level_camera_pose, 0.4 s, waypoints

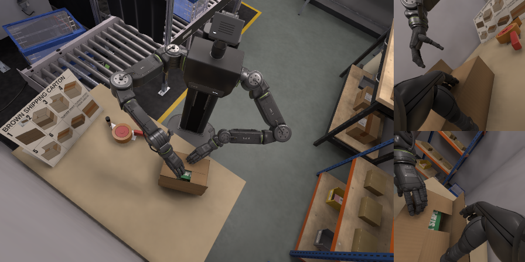R 69 976 338, -1 100 0, 80 0 -60, 81, tips 13 -10 103, 18 89 104, 4 90 105, -10 90 102, -23 86 86. L 184 1098 438, -30 93 -20, 78 36 51, 81, tips 13 11 103, 18 -90 104, 3 -93 104, -11 -90 102, -23 -88 86. Base. Camera 1972, 16 87 47, 98 -18 0
R517744334499600500580500440081t500500500i500500500m500500500r500500500l500500500 L546775359470593480578536551081t500500500i500500500m500500500r500500500l500500500 B500500500

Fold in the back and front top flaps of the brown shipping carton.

R512745329500600500540501408081i500500501 L546776359471594482579534551075i500503501m500510503r499500500 B500500501
